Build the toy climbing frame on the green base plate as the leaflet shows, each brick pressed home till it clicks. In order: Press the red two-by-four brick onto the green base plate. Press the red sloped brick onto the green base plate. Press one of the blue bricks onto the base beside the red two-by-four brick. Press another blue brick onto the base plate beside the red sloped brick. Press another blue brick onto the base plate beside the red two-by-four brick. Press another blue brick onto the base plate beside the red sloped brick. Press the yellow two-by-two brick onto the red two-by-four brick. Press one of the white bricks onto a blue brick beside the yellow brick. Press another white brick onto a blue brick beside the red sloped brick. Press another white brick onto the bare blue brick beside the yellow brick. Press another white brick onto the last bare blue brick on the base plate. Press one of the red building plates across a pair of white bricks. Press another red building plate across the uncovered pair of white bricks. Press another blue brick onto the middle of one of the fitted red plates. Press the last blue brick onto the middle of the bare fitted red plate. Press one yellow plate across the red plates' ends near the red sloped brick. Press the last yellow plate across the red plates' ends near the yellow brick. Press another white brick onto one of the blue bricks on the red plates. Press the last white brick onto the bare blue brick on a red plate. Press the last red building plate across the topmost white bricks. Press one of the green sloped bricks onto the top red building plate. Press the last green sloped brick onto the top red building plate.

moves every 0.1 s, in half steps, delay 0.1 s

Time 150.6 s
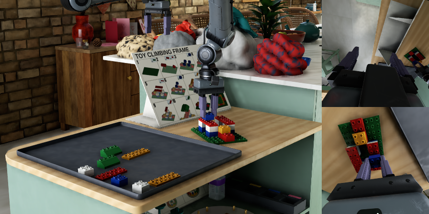C514 R540623703500600500405500468031e540506645 L496562806500600500573500432094e421523758

R499506502
R499506502
R498510499
R498512499
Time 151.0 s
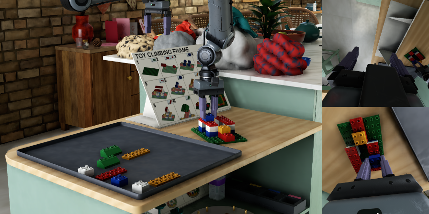C514 R540624704500600500405500468031e539506646 L496562806500600500573500432094e421523758

R497516498
R497518498
R498516496
R498516496503500499500
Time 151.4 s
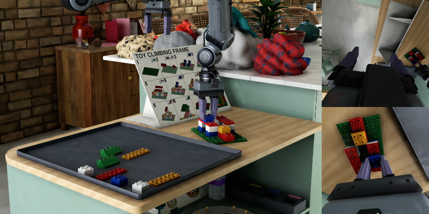C514 R540625704500600499405500468031e539507646 L496562806500600500573500432094e421523758

R498510499
R498502499
hold
R500500500
